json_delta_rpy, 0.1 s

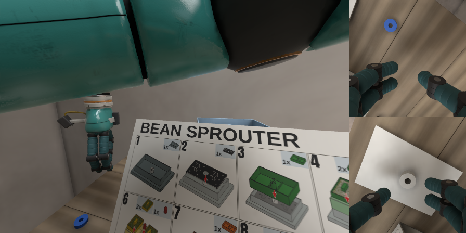R 249 231 78, 0 0 -100, 94 35 0, 43, tips 0 -30 145, 12 29 146, -12 29 146. L 476 201 132, 0 0 -100, 95 31 0, 24, tips 0 21 145, 12 -20 147, -12 -20 147. Base. Camera 201 4 313, 98 5 -20, 5 -100 0

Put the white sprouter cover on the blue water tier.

{"right": {"position": {"x": -0.1, "y": 0.1, "z": -5.2}}}
